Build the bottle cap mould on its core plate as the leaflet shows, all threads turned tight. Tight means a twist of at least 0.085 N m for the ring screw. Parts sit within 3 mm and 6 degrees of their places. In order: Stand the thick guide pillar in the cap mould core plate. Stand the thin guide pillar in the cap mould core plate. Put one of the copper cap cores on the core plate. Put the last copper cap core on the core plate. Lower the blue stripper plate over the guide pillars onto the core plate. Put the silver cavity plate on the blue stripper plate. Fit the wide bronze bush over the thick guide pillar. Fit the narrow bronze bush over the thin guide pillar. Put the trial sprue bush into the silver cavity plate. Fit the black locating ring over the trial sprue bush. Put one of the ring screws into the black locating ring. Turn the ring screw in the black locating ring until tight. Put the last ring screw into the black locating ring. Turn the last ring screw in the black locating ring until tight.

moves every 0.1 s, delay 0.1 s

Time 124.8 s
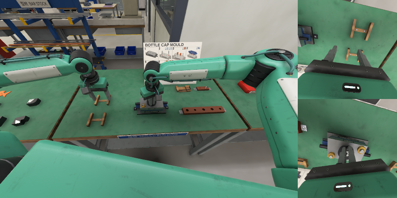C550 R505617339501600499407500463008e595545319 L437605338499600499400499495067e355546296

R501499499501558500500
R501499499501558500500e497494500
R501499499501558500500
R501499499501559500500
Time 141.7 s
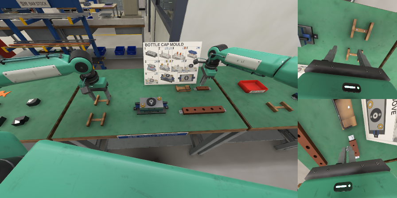C550 R591617383500600499504501600008e629546299 L437605338499600499400499495067e355546296

R458494483500474500500
R458495483500475501500
R459495483499475501500
R459494483499475500500
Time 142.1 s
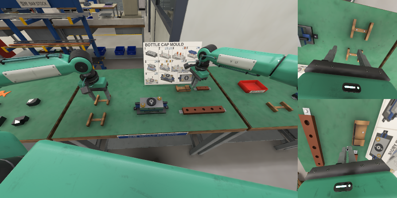C550 R573615376500600500466500594008e627544301 L437605338499600499400499495067e355546296

R458494483500474500500
R458495483500475501500
R459495483500475501500e484496511
R459495483500475500500
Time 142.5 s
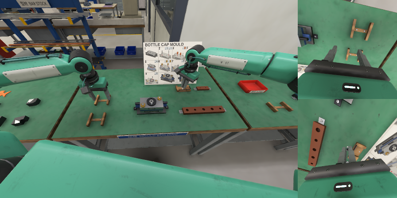C550 R555613369500600499433501575008e622543305 L437605338499600499400499495067e355546296

R459494483500475500500
R459495483499475500500
R459494483499475500500
R459494482500474501500
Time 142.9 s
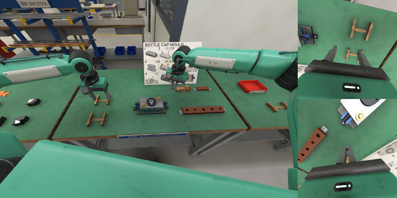C550 R537611363501600499410501544008e614541310 L437605338499600499400499495067e355546296

R460495483500474501500
R461495484500475501500
R464496485500475500500e474498511
R468497486500476500500e477498509
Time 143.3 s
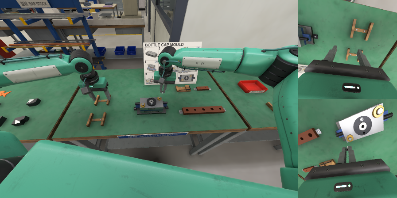C550 R520609356500600499400500507008e604541315 L437605338499600499400499495067e355546296

R471499487500477501500
R474501489500480501500
R479504491500485500500
R485506493500491500500
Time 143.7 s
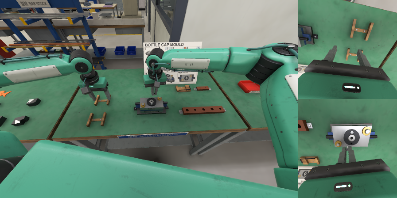C550 R507609351500600499403500475008e595541319 L437605338499600499400499495067e355546296

R493505496500496500500
hold
hold
R501499498
